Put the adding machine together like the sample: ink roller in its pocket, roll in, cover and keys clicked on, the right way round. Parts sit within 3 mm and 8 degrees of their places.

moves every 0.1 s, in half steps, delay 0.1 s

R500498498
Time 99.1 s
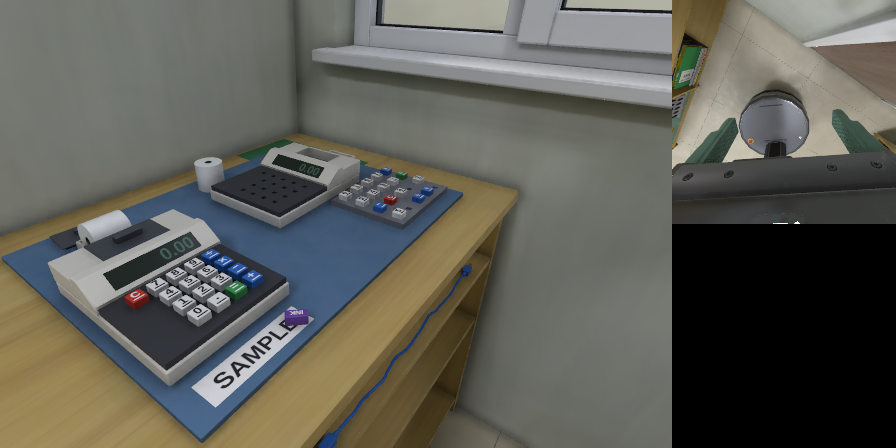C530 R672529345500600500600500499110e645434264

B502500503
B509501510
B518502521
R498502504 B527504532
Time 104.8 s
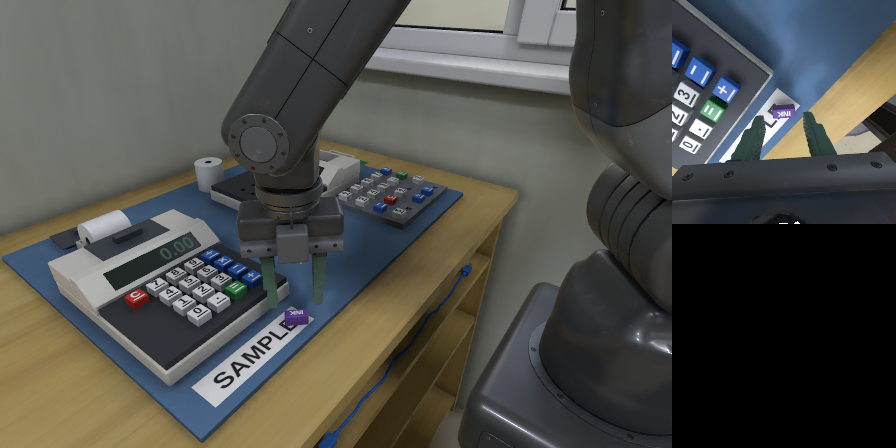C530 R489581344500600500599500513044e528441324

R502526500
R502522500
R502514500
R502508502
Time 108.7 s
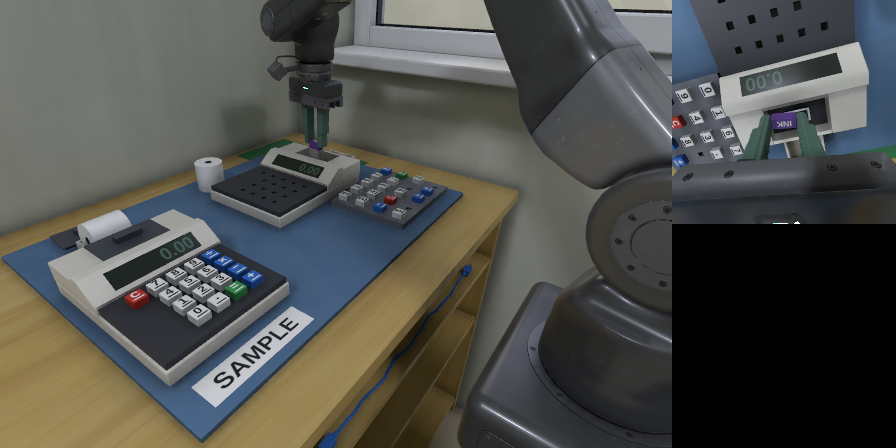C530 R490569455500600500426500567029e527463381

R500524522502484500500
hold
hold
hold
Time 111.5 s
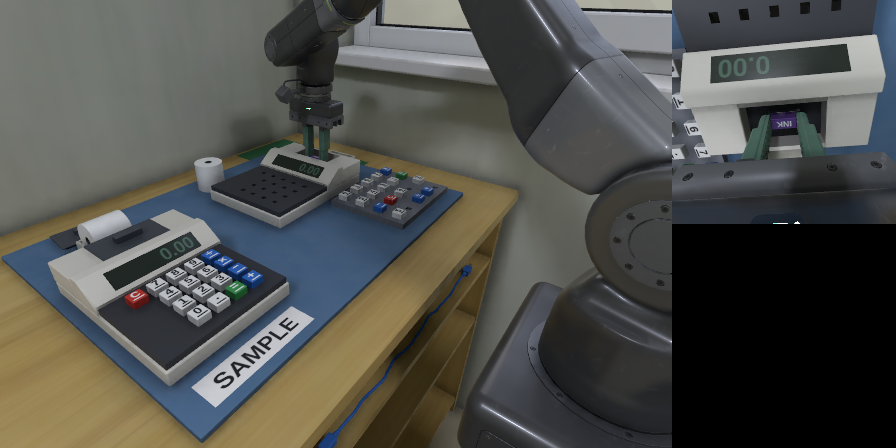C530 R490579459500600500419500559029e524471388

R502498500
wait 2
R502498498500500500510
R502498498500500500508
hold
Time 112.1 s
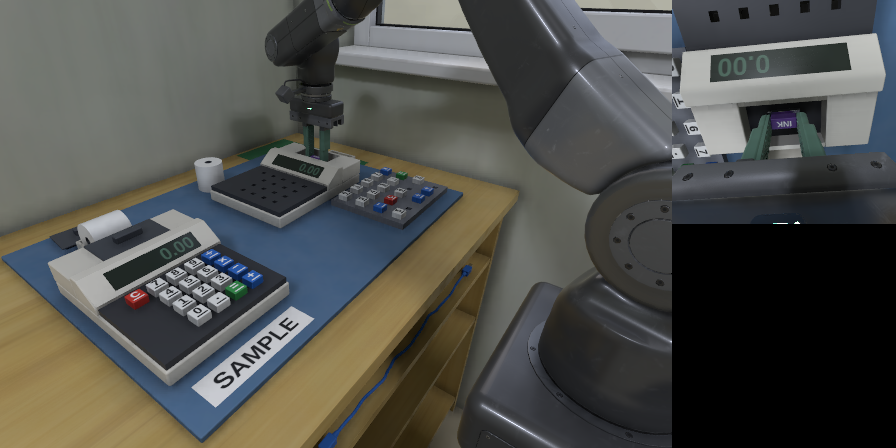C530 R490579459500600500419500559029e524471388

hold
hold
hold
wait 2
R500482498
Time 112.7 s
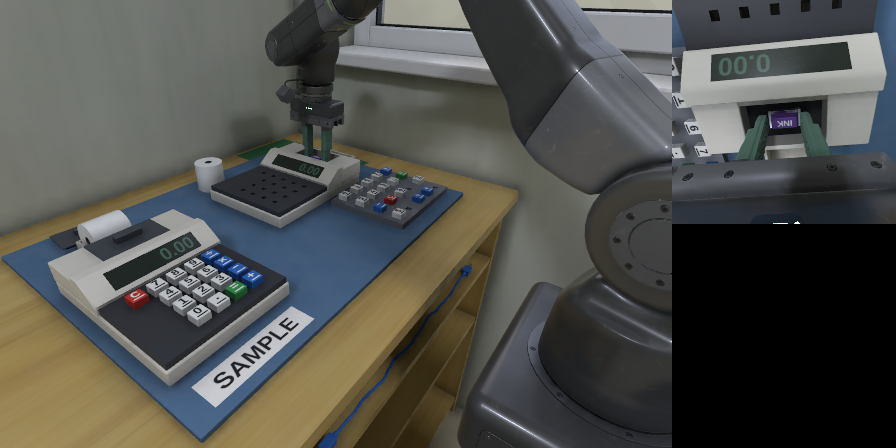C530 R491579459500600500419500559037e524471388

R496464496502500500500
R482450488508496494500
R462448478518490488500
R430462464532480480500
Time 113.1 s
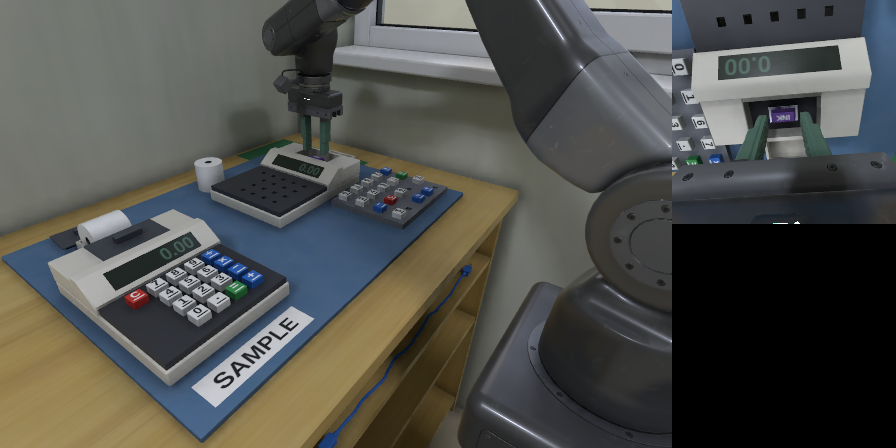C530 R489573459501600502419500558037e524468385

R406480453542474474537
R392494447548472474500
R388498447552472476500
R388500447554472480500
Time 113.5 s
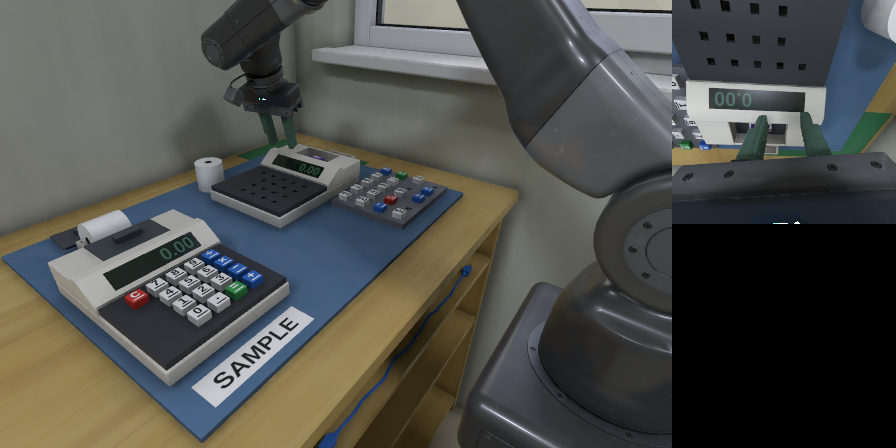C530 R470568450515594531410500543037e512466371

R386502447554470482500
R388504451554470486500
R394510459552472488500
R420520480540480494500
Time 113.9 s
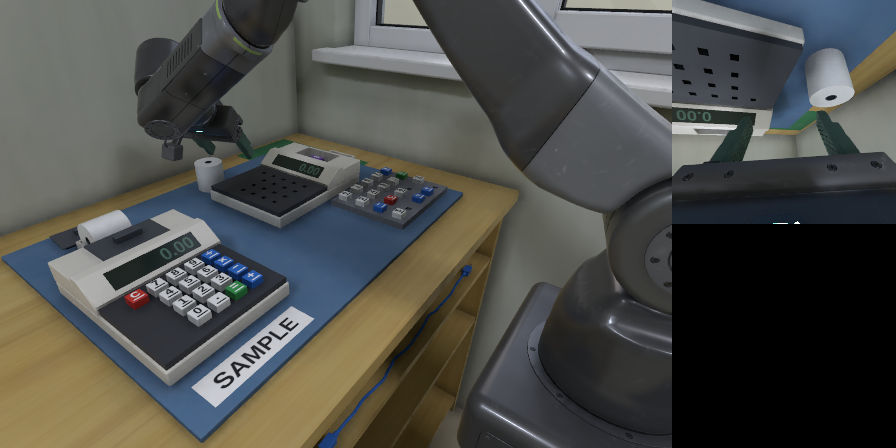C530 R445568438516571568403500523074e498473358

R452526500526486498500
R480518508
hold
R504498502500500500500
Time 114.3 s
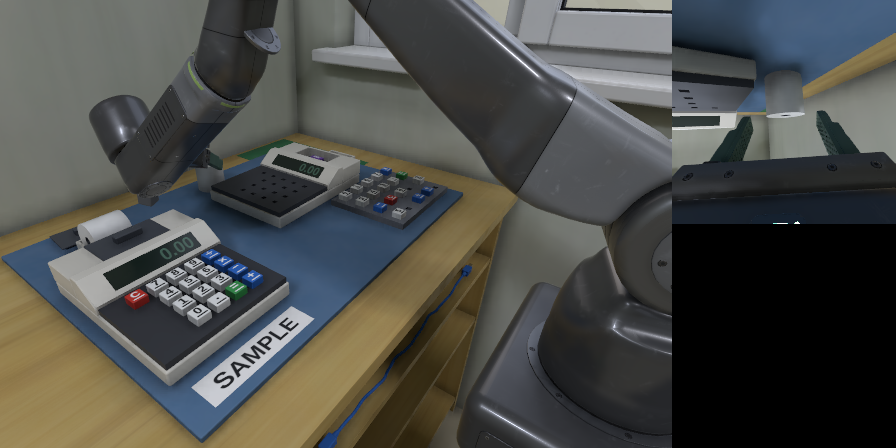C530 R433573436510555583401500512074e489482356

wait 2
R502498500
hold
R502496502
hold
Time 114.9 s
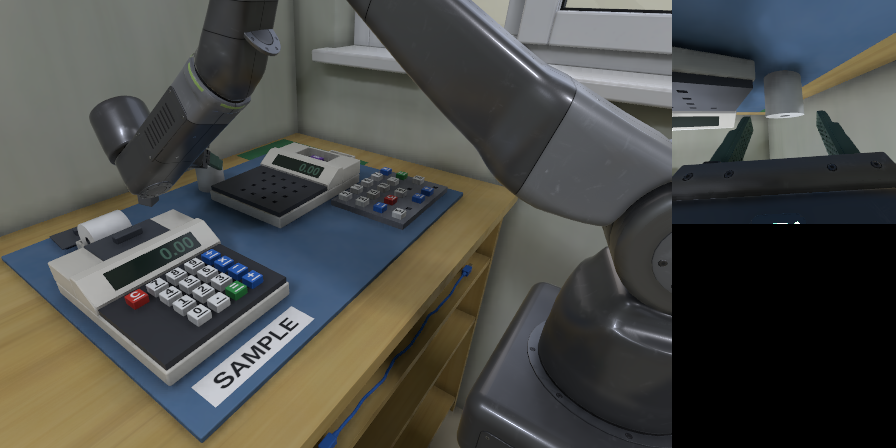C530 R433573436510555583401500512074e489482356

hold
hold
R506510514
R508520530
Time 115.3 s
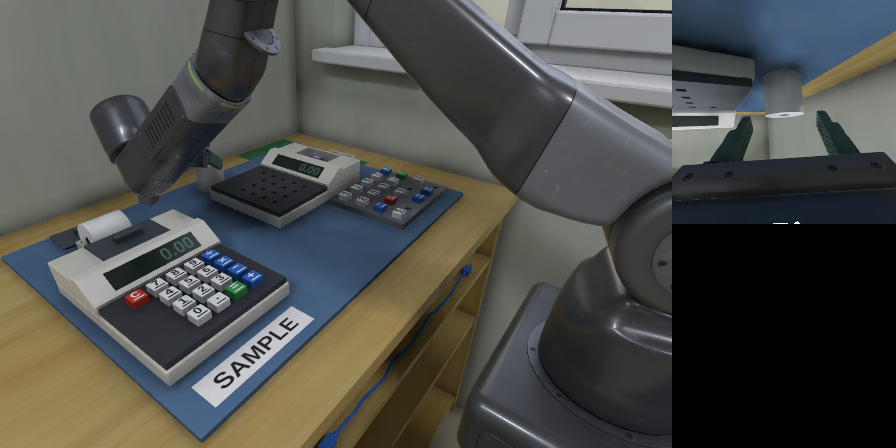C530 R433573436510555583401500512074e489482356

R506524534
R506518530
R506514524
R504512520
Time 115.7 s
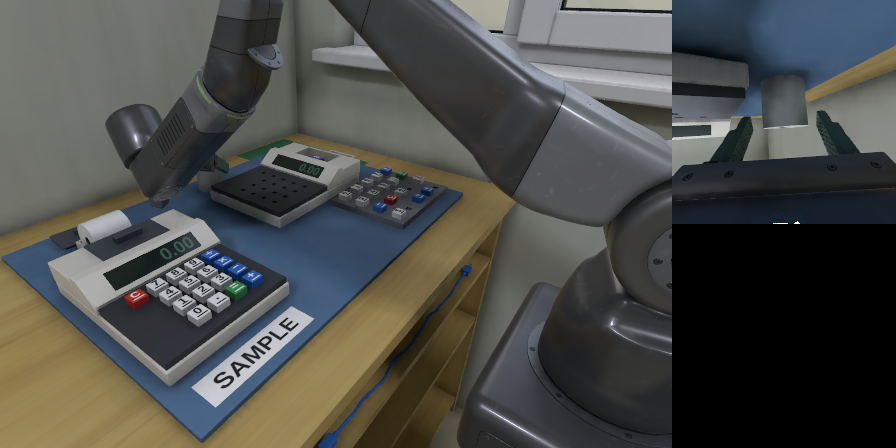C530 R434578443510555583401500512074e489487360

R502508514
R502504508
R504500504
hold
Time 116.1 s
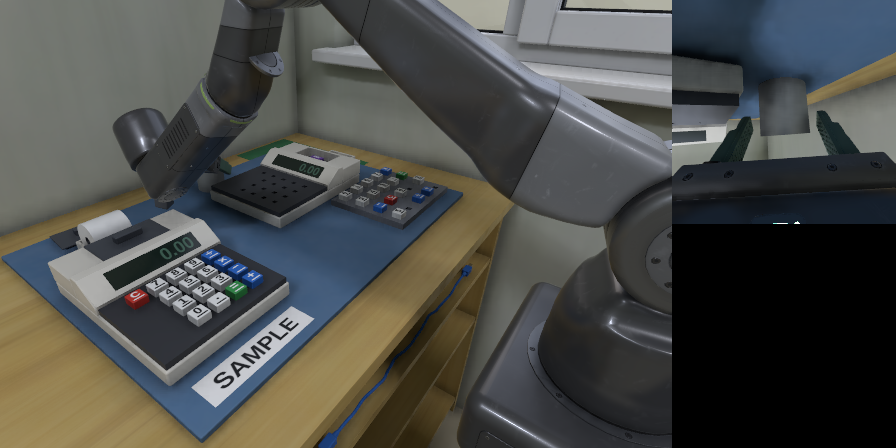C530 R434580446510555583401500512074e488489363

hold
R500498498500500500475
hold
hold
hold
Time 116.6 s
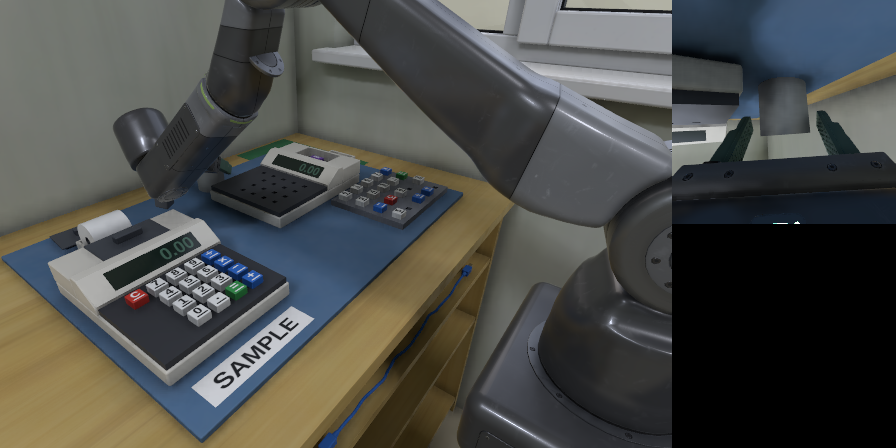C530 R434579446510555583401500512074e488489363

hold
hold
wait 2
R504488500500500500490
R504472500
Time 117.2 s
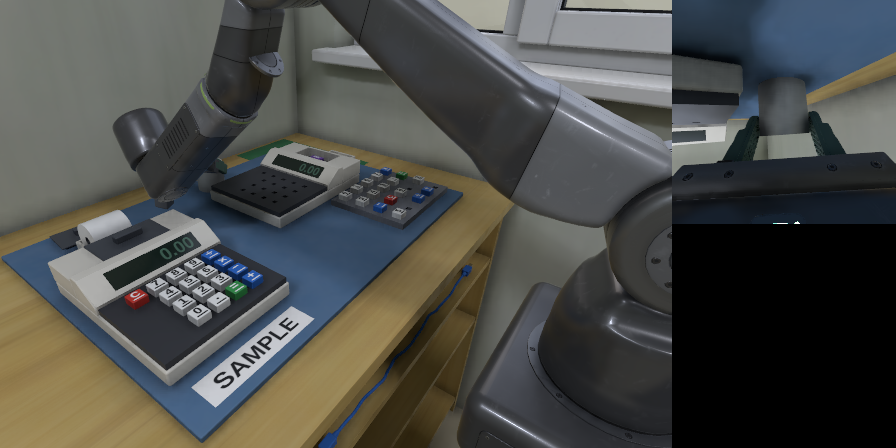C530 R434579446510555583401500512055e488489363

R506440500498502500500
R512414502496508502500
R532402508486522504500
R550410512476534506500
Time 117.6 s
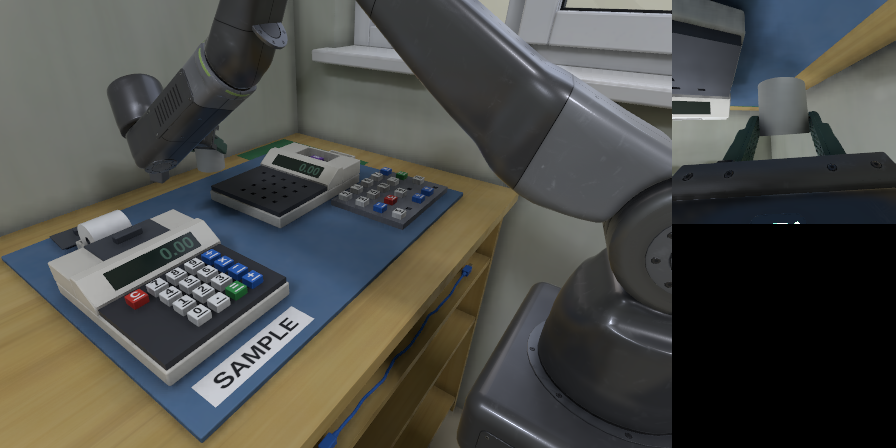C530 R436566447513557581401500517055e492482361

R558436514470542508500
R562466512468546512500
R562486514468546516500
R562496514470546518500
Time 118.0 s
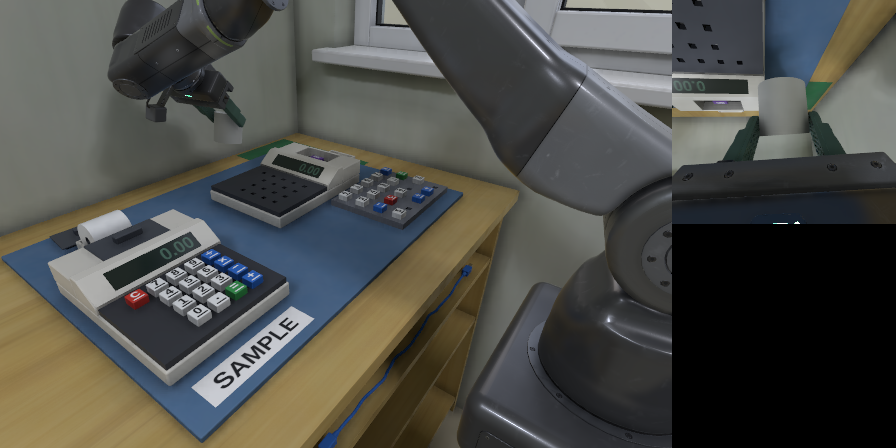C530 R448555449530575559411499546055e497476363

R560502512472546520500
R556504512474546522500
R556502512476546524500
R554502514478544526500
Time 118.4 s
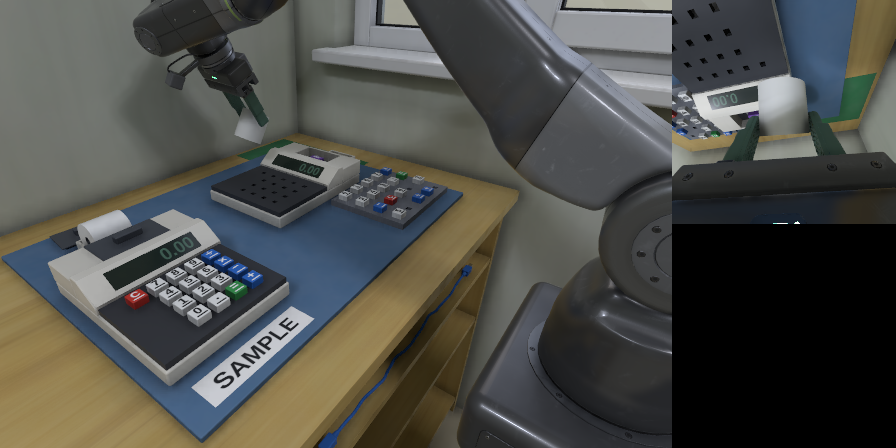C530 R461555452533589531432499573055e503476371

R552500514480544528500
R552500514482546530500
R552500516486546530500
R550500518488544532500
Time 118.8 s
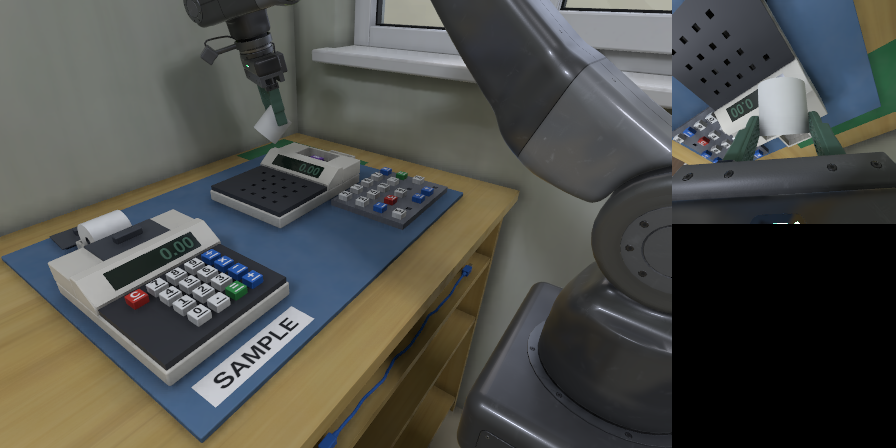C530 R472556456519598508461500592055e512473378

R548500518492544532500
R548498518494546534500
R548498520496546534500
R548498522500544534500
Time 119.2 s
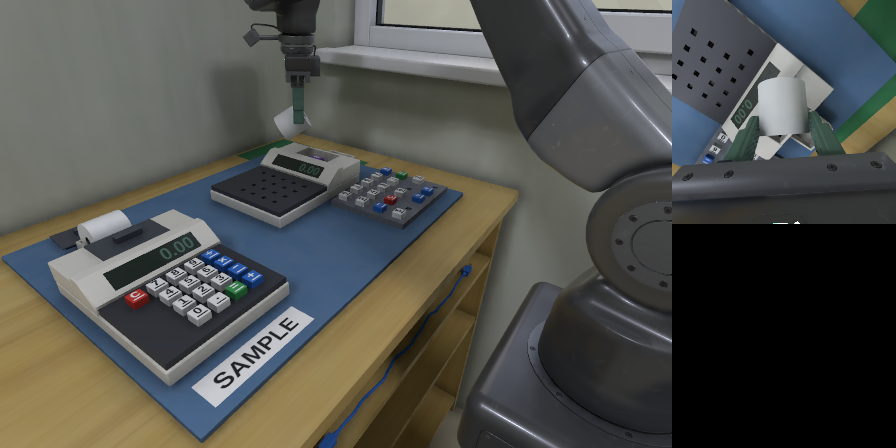C530 R482556460495600500494500600055e524466383

R548498524504544534500
R548498524506544534500
R548502526508544532500
R548512526512544532500
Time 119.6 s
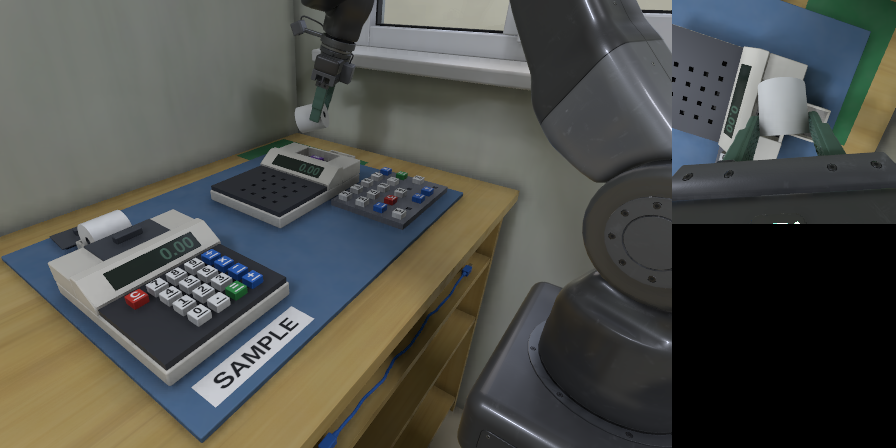C530 R492557466471595508527500596055e536459383

R548530526514544532500
R548548526514542528500
R534560518512530518500
R518560508508516508500
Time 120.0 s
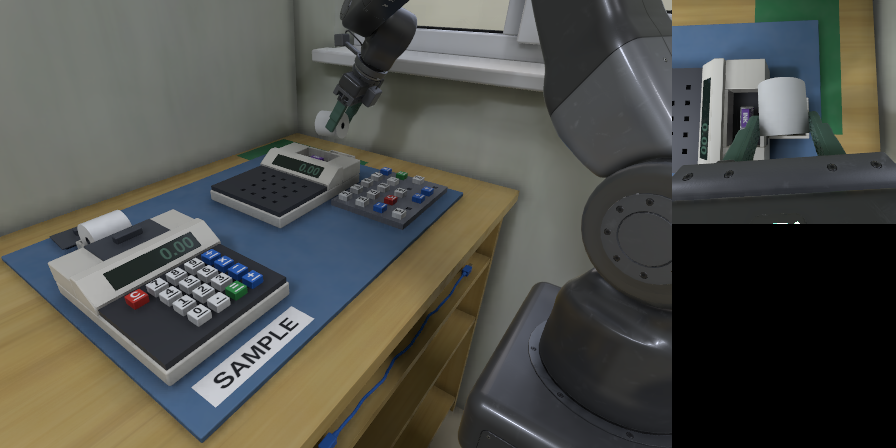C530 R502565472457585529556500583055e545456383

R508538502
hold
hold
hold
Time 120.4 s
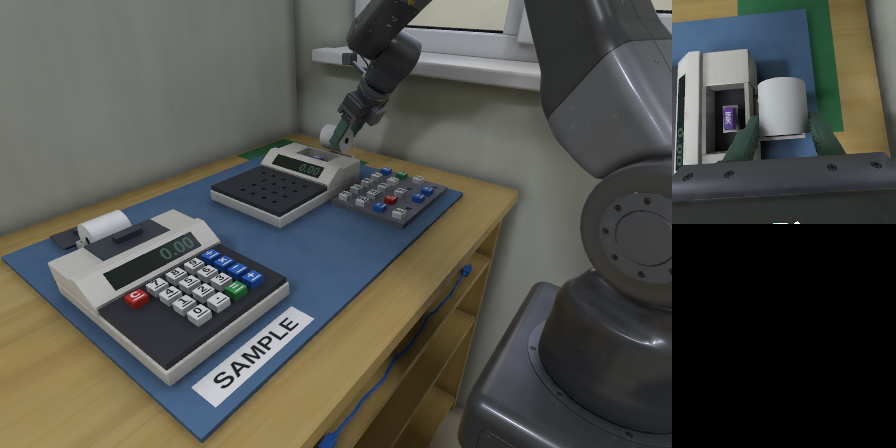C530 R504572473456584532559500581055e544459387

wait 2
R498498496
R498498494
R498496494
hold
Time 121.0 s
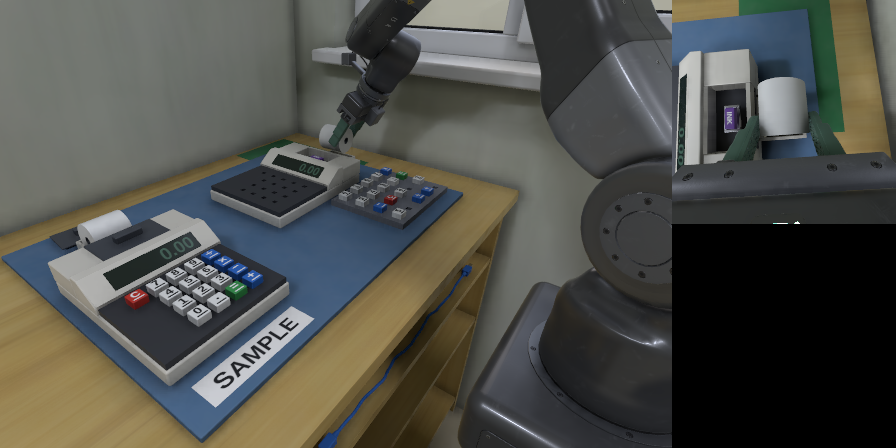C530 R504572473456584532559500581055e544459387

hold
hold
R502508498500500502500
R502516498
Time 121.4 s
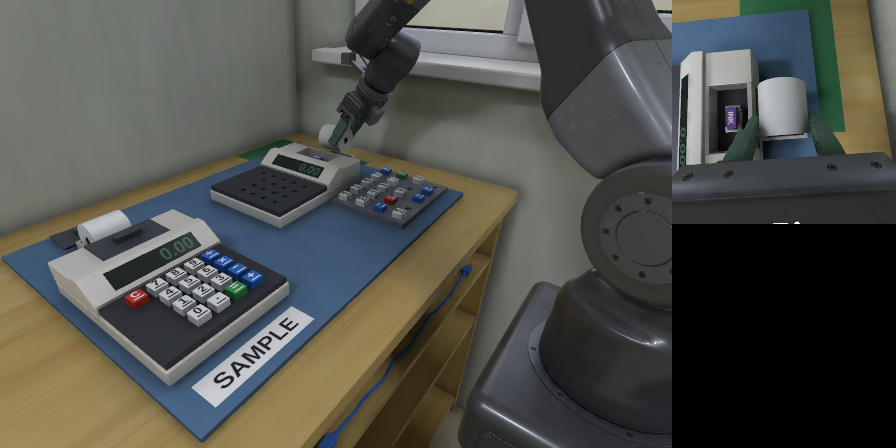C530 R503572472456584532559500581055e544458386

R502520498
R500520496
R500518496
R500514498
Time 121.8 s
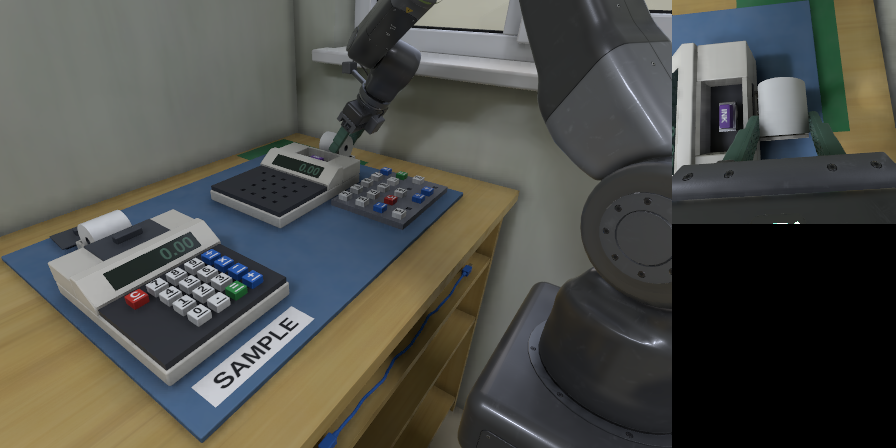C530 R504577472456584532559500581055e544461389

R500510498
R500508498
R500504496
hold
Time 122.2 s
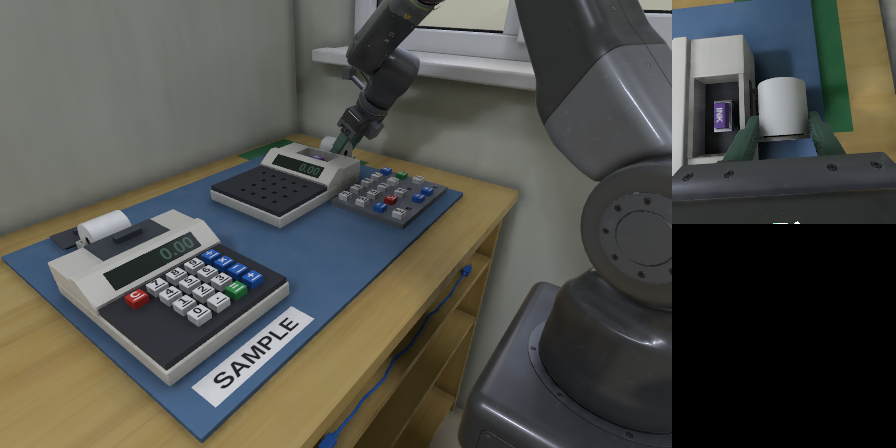C530 R504580472456584532559500581055e543462390

hold
R500498498
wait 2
R502498498500500500510
R502498500500500500505
hold
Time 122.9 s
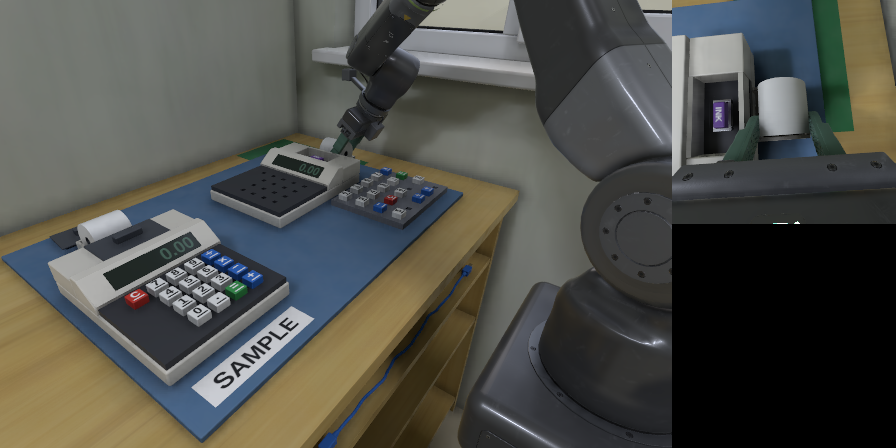C530 R504580472456584532559500581055e543462390

hold
hold
hold
hold
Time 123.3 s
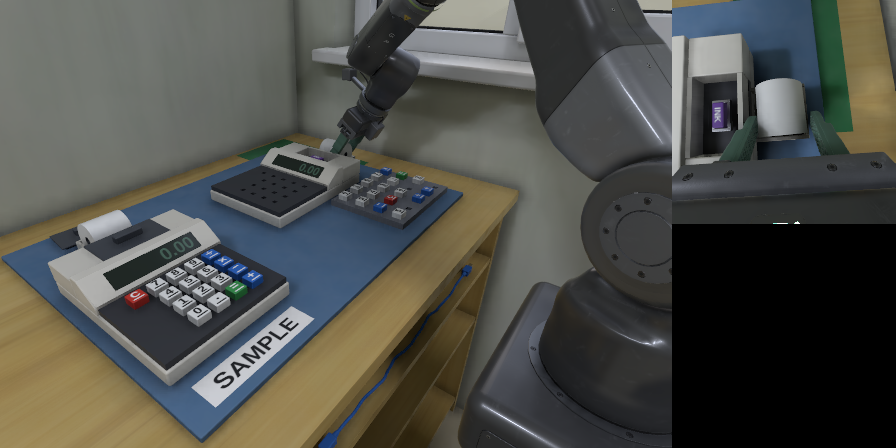C530 R504580473456584532559500581060e543462390

R502476498
R498454496
R482442484500500498500
R460444468498500496500
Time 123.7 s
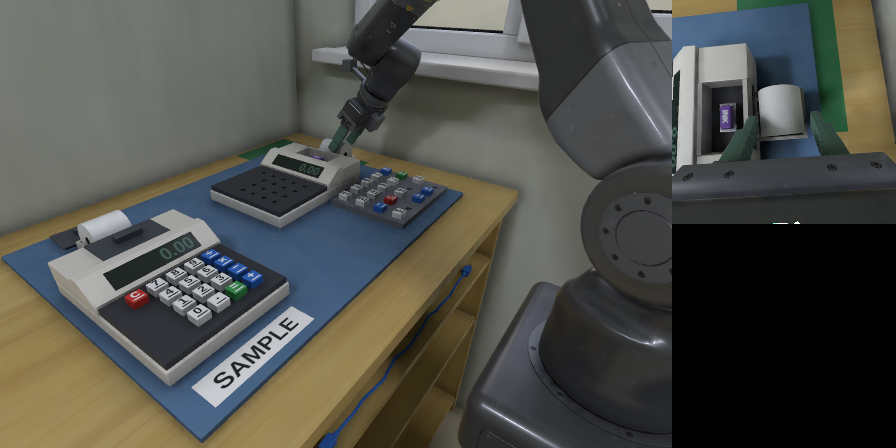C530 R503574472456584532559500581060e544460388

R432454450496502494500
R410470435496502494496
R398484427496502494500
R396494423496502494500
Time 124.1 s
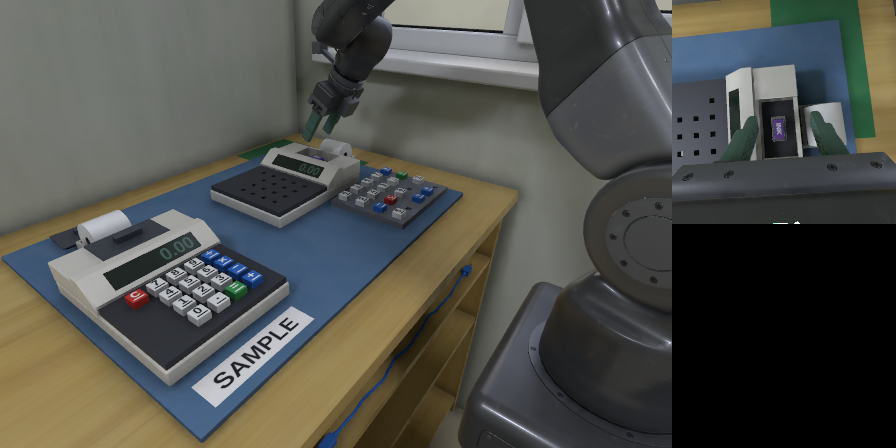C530 R487566461460587530560500580060e538455378

R396500425494502492500
R398504425494500492500
R398508425494500494500
R396510425494502494500
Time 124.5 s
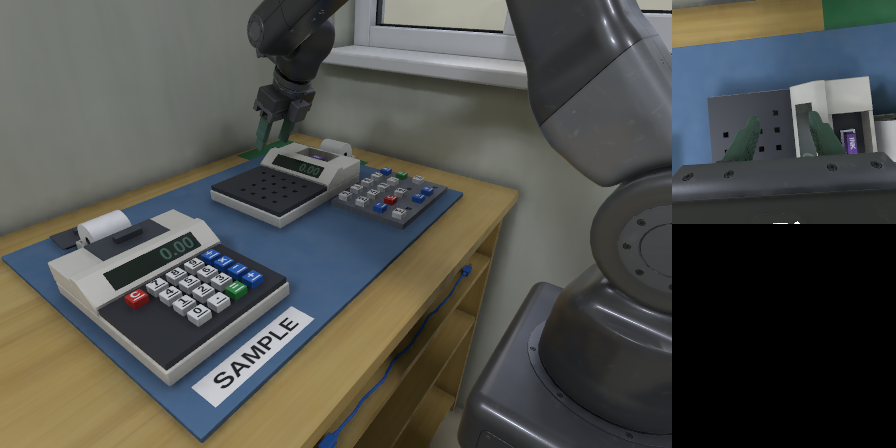C530 R465566445465590527561500580056e526455369

R396510425494502494500
R396508425494502494500
R398508425494502494500
R398508425494502494500
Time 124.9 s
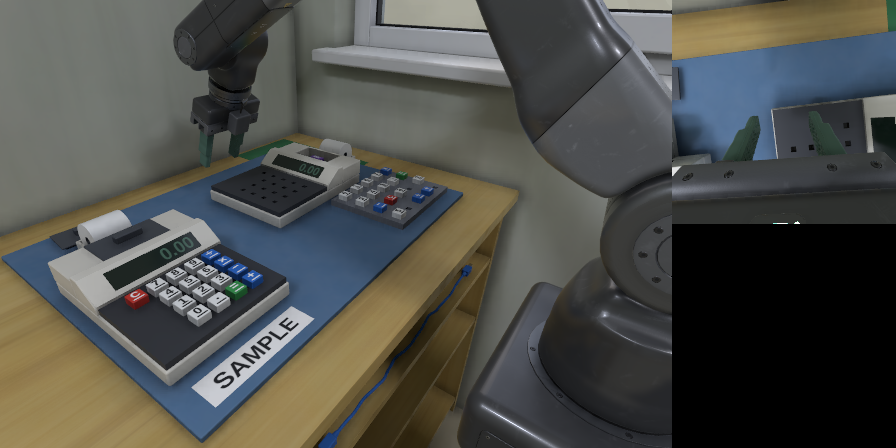C530 R442568428471593523562500578056e514459362

R398510427494500494500
R398512427496500494500
R398514427494502494500
R398516427494502494500
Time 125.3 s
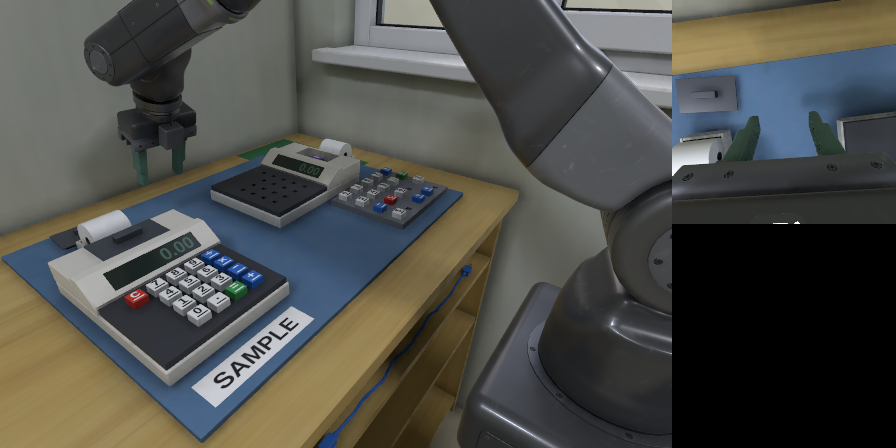C530 R419571412476595520563500578056e501468355

R400522431494502494500
R408528437494500494500
R430532454496500496500
R456532472
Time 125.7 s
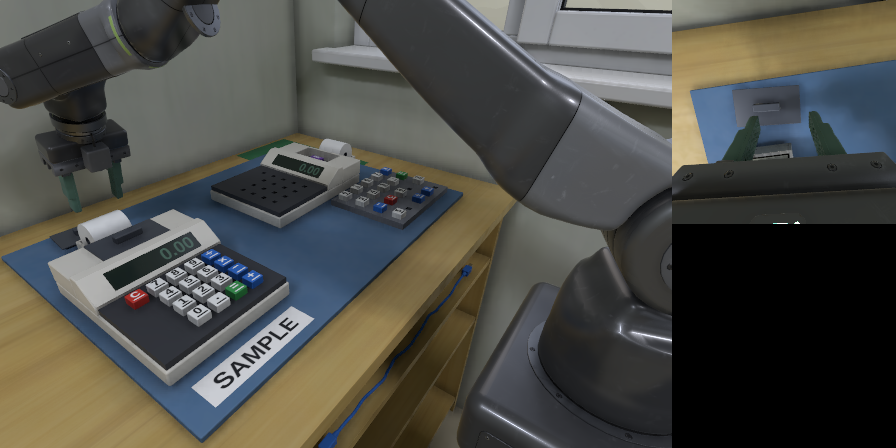C530 R398577398481597516564500577056e487483349

R480518488
hold
hold
hold
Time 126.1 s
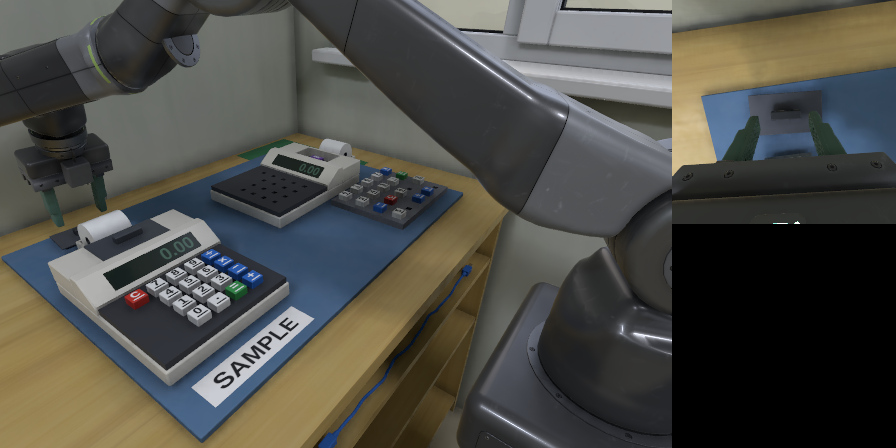C530 R394580395481597516564500577056e482490347

hold
hold
R504498502
R504498504
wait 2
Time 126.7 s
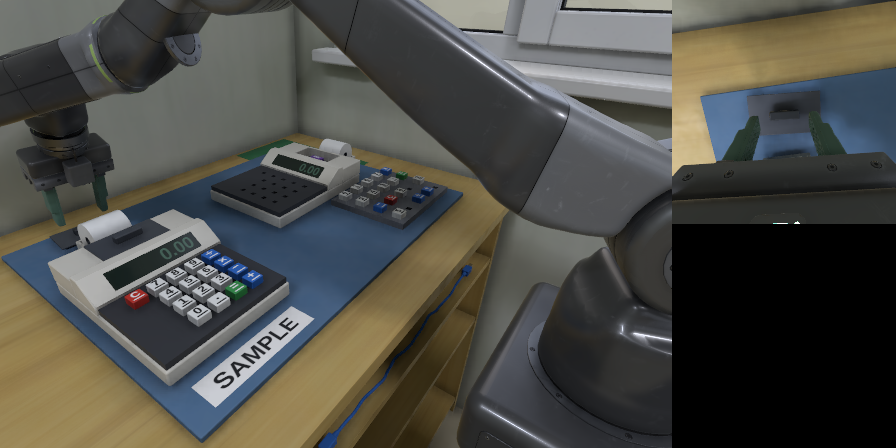C530 R394580396481597516564500577056e482489347

hold
R502512502500502500500
R500526504
R498528504
R498520502
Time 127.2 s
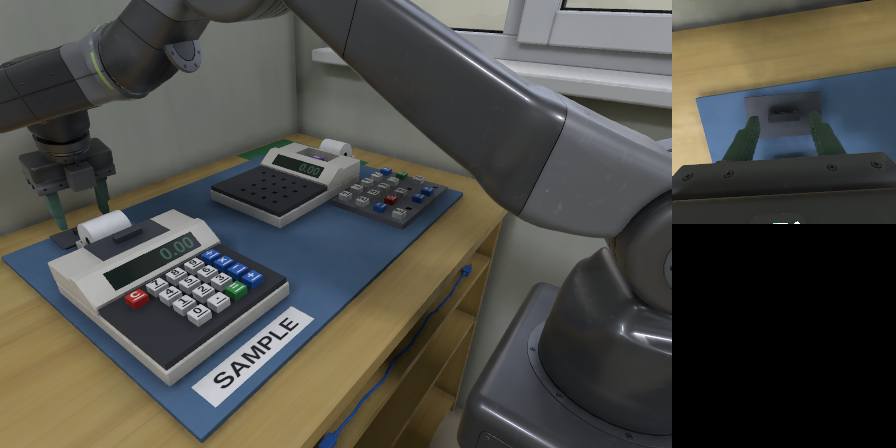C530 R394583396482597516564500577056e481491348

R502514502
R502508502
hold
hold
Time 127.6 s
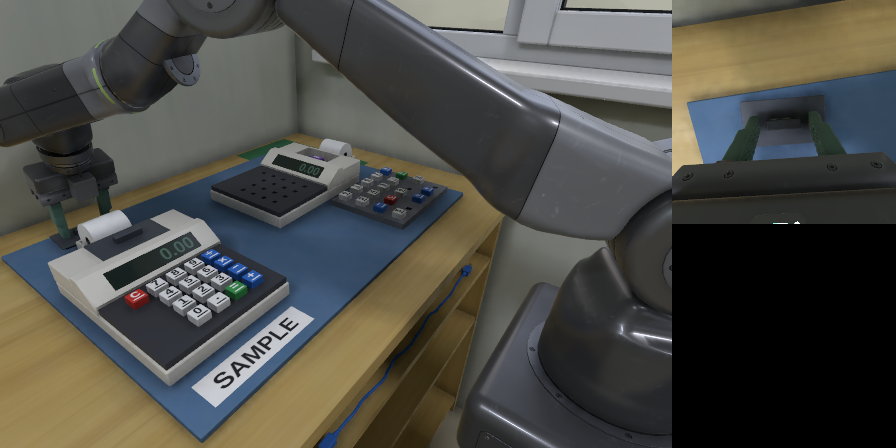C530 R393587397481597516564500577056e480494348

R502498500500500500460
R502498500500500500460
R502498500500500500460
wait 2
R502498500500500500461
